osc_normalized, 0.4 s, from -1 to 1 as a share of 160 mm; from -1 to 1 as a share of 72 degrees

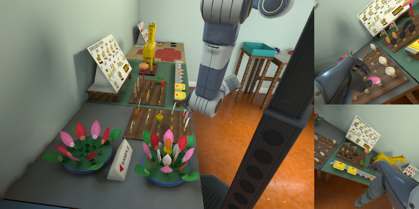R 362 -402 400, 0 0 -100, 91 42 0, 96, tips 15 -12 123, 21 106 124, 4 106 125, -13 107 122, -28 104 102. L 273 -43 102, 23 17 -96, -75 -59 -29, 19, tips 14 -30 125, 24 -64 126, 6 -64 126, -10 -41 66, -21 -39 59. Base. Camera -132 666 604, 57 -63 -53, -72 -69 5

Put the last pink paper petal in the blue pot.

[0.000, 0.000, 0.000, 0.000, 0.000, 0.000, -1.00, 0.000, 0.000, 0.000, 0.000, 0.000, 0.000, 0.000, 0.000, 0.000, 0.000, 0.000, 0.000, 0.000, 0.000, 0.000, 0.048, 0.041, -0.244, -0.011, 0.015, 0.002, 0.61, 0.000, 0.000, 0.000, 0.000, 0.000, 0.000, 0.000, 0.000, 0.000, 0.000, 0.000, 0.000, 0.000, 0.000, 0.000, 0.000, 0.000, 0.000]
